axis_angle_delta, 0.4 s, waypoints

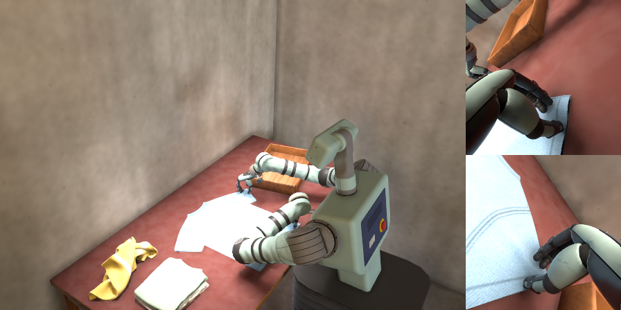R 633 -229 14, 3 1 -100, 97 25 3, 23, tips 12 13 105, 18 50 106, 3 47 106. L 327 -148 14, 2 -2 -100, -71 70 -3, 23, tips 13 -14 104, 18 -51 105, 4 -49 105. Base. Camera -288 1127 1151, 51 -70 -50, -82 -58 -2

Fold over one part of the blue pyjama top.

right position: 0.0 0.0 -0.5; gripper: 1.3; thumb: 0.1 0.9 -0.1; index: 0.0 -0.5 -0.2; middle: 0.0 -0.4 -0.1
left position: 0.1 0.0 -0.3; rotation: -0.82 -0.57 0.03 0.2; gripper: 1.5; thumb: 0.0 -0.2 0.0; index: 0.0 0.8 0.0; middle: 0.0 0.7 0.0
base: 0.0 0.0 0.0
